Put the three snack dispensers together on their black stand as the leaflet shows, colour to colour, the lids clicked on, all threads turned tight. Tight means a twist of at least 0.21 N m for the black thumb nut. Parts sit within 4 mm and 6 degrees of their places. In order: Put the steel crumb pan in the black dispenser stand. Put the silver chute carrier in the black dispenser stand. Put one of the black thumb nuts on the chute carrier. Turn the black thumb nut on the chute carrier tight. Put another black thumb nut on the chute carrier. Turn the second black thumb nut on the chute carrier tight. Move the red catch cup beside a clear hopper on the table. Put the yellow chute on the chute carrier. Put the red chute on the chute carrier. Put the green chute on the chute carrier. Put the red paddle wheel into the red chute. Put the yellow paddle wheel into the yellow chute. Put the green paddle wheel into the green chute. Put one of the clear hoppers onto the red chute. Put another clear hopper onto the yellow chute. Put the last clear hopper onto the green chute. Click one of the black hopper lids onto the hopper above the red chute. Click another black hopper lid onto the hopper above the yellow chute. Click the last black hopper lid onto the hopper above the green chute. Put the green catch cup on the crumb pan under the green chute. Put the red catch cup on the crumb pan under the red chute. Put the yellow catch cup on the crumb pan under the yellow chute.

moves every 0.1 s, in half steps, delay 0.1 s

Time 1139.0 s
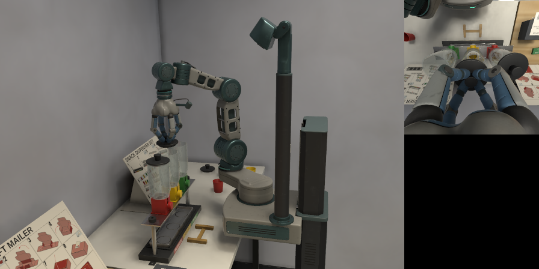C516 R462612620500600501413500451017t500482656i516500657m500518657r480500657e523570652

R501514497
R500502500500498500500
hold
hold
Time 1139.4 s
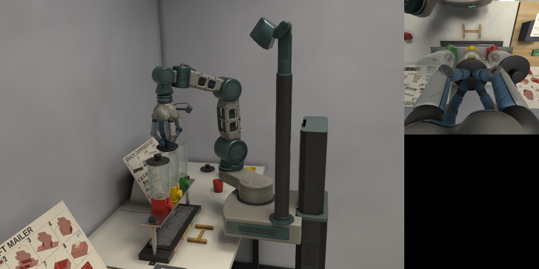C516 R462614619500600501413500450017t500482656i516500657m500518657r480500657e523570652

hold
R502502499
R504506499497500499500
R504508499
R504508499
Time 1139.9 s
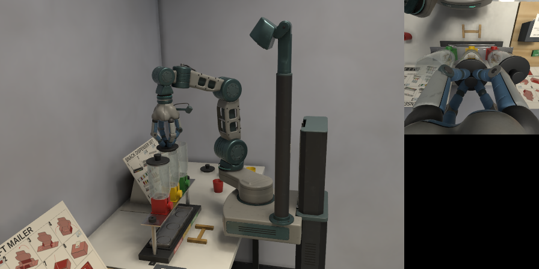C516 R463615619500600499413500450017t500482656i516500657m500518657r480500657e524570652

R502508499
R500510500
R500510500
R500510500i474500484m499472483
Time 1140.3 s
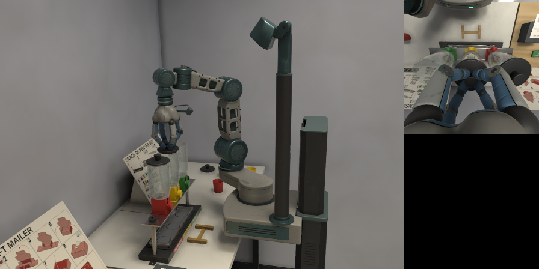C516 R463617619500600499413500450017t500482656i516500657m500518657r480500657e525570652

R500508500m499472483
R500508500m499472482
R500510500m499472482
R501512502m499472482
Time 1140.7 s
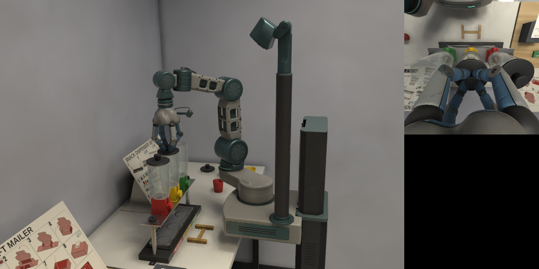C516 R463619619500600499413500450017t500482656i516500657m500518657r480500657e525570653

R501516502m499472483
R500520500m499472483
R500524500t500518490i473500483
R500526500
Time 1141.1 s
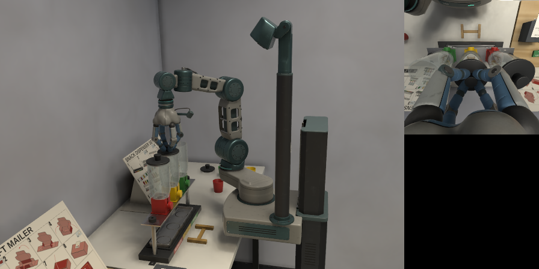C516 R463620619499600499413499450017t500482656i516500657m500518657r480500656e525570653

R500528500
R500530500
hold
hold
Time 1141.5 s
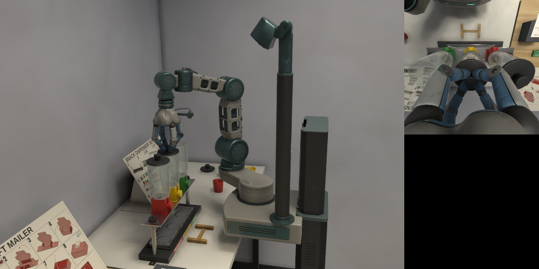C516 R463620619499600499413498450017t500482656i516500656m500518657r480500656e526569653

R500524500
R500516500
R500510500
R500502500
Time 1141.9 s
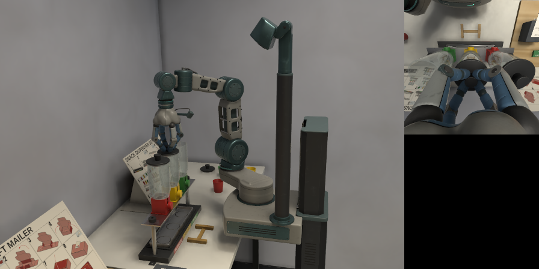C516 R463620619499600499413499450017t500482656i516500656m500518657r480500656e525570653

R500496500
R500492500
R502488499
R502490499
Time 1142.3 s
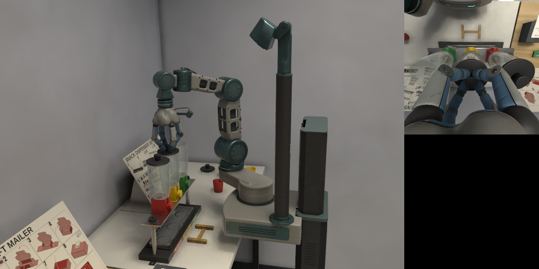C516 R463619619500600499413500450017t500482656i516500656m500518657r480500656e525570652

R500494500
hold
hold
R500502500
R501506502
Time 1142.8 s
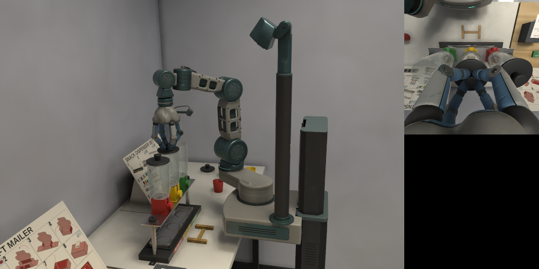C516 R463618619500600499413500450017t500482656i516500656m500518657r480500656e525570652

R501508502
R500506500
hold
hold
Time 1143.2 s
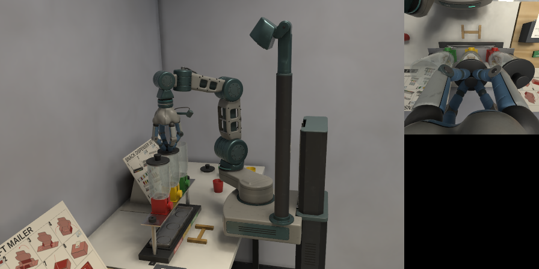C516 R463619619500600499413500450017t500482656i516500656m500518657r480500656e525570653

hold
Rt500509496i486500493m500485493r515500493
Rt500500501i500500499m500500499r500500501
Rt500498500i502500500m500502500r498500500
Rt500496500i504500500m500504500r496500500
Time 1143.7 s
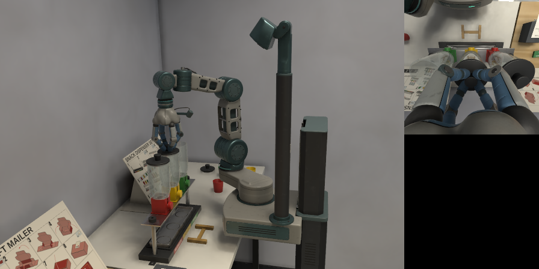C516 R463619619500600499413500450019t500481657i518500657m500519657r479500657e525570652

Rt500489500i512500500m500511500r489500500
Rt500486500i517500500m500514500r486500500
Rt500490500i513500500m500512500r489500500
Rt500496500i506500500m500505500r497500500
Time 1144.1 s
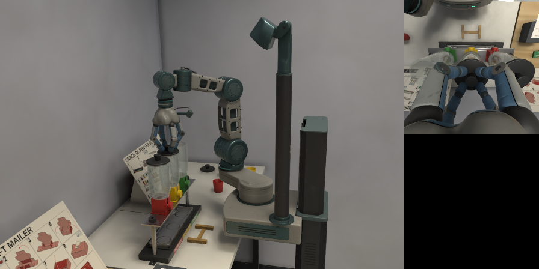C516 R463619619500600499413500450038t500471657i527500657m500528657r470500657e525570652

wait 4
Ri499500501
hold
hold
R500498500
hold
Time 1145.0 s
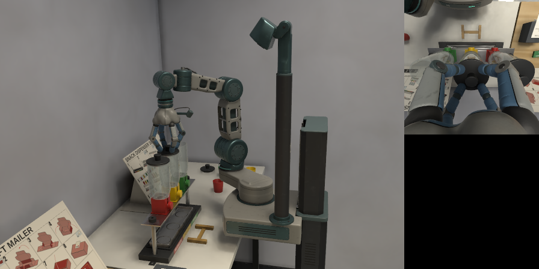C516 R463619619500600499413500450047t500467657i533500658m500533657r467500657e525570652

R500498500
hold
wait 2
R500492500
R500482500
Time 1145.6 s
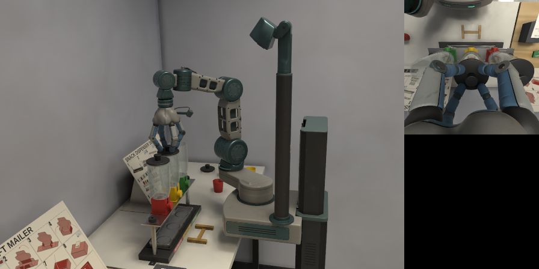C516 R463618619500600499413500450047t500467657i533500658m500533657r467500657e525570652

R500468500
R499456503500502500500
R496448512499504504500
R495450527498508507500
